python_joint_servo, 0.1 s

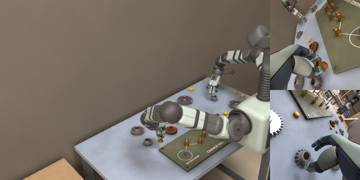R joints 110 33 30 58 22 -72 -138, 544 -289 51, 0 0 -100, -25 97 0, 45, tips 12 10 104, 20 68 105, 5 68 105, -8 34 55. L joints 151 52 3 112 10 -33 -103, 431 281 86, 0 0 -100, -33 94 -1, 12, tips 13 -26 105, 21 -50 106, 6 -51 105, -8 -35 47. Torso joints 727. Base. Camera -586 1197 1209, 68 -52 -52, -63 -77 -6
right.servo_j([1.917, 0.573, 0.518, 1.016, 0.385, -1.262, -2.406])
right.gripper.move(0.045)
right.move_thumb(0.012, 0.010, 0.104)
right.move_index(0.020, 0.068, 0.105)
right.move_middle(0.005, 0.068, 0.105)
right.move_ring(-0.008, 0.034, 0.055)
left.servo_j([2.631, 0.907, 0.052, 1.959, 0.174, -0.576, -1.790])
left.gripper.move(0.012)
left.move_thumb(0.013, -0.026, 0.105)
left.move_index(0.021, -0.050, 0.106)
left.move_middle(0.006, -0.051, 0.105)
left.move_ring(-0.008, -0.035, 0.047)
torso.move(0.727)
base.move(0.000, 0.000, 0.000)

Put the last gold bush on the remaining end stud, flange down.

right.servo_j([1.917, 0.573, 0.519, 1.016, 0.385, -1.260, -2.405])
right.move_thumb(0.013, 0.010, 0.104)
right.move_index(0.020, 0.069, 0.105)
right.move_ring(-0.008, 0.034, 0.056)
left.servo_j([2.757, 0.899, -0.045, 2.112, 0.191, -0.601, -1.913])
left.gripper.move(0.000)
left.move_thumb(0.015, -0.039, 0.101)
left.move_index(0.019, -0.042, 0.103)
left.move_middle(0.005, -0.046, 0.103)
left.move_ring(-0.008, -0.035, 0.048)
